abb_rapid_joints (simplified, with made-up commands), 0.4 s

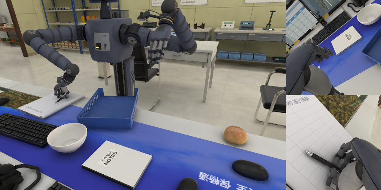R joints 93 14 -124 110 -101 95 -2, 411 -127 5, 0 0 -100, 18 -98 0, 0, tips 17 36 105, 19 57 107, 6 44 67, -10 40 59, -21 40 54. L joints -35 74 76 117 87 -96 12, 365 490 311, 0 0 -100, -100 0 0, 96, tips 15 12 123, 21 -106 124, 4 -106 125, -13 -107 122, -28 -104 102. Torso joints 622. Camera 1090 787 510, -80 -41 -44, -44 90 -3
T_ROB_R: MoveAbsJ [93.3,13.7,-124.1,110.1,-100.6,94.8,-1.8], v10, fine, tool0;
T_ROB_R: g_MoveTo 0.0;
T_ROB_R: Set_thumb [17.5,36.0,105.4];
T_ROB_R: Set_index [19.2,56.9,106.5];
T_ROB_R: Set_middle [6.2,43.5,66.5];
T_ROB_R: Set_ring [-9.5,40.2,59.4];
T_ROB_R: Set_little [-21.1,39.6,53.8];
T_ROB_L: MoveAbsJ [-34.5,74.2,75.9,117.1,87.3,-95.5,11.7], v10, fine, tool0;
T_ROB_L: g_MoveTo 96.0;
T_ROB_L: Set_thumb [15.0,11.9,123.1];
T_ROB_L: Set_index [21.1,-105.6,124.2];
T_ROB_L: Set_middle [4.0,-106.2,125.3];
T_ROB_L: Set_ring [-12.6,-106.9,121.5];
T_ROB_L: Set_little [-28.2,-104.3,102.2];
Set_torso [621.9];

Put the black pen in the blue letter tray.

T_ROB_R: MoveAbsJ [95.2,14.5,-122.7,111.6,-98.9,95.9,-2.3], v50, fine, tool0;
T_ROB_R: Set_thumb [17.6,38.3,104.6];
T_ROB_R: Set_index [19.0,53.8,106.1];
T_ROB_R: Set_middle [6.2,44.5,65.0];
T_ROB_R: Set_ring [-9.5,41.2,57.8];
T_ROB_R: Set_little [-21.0,40.4,52.9];
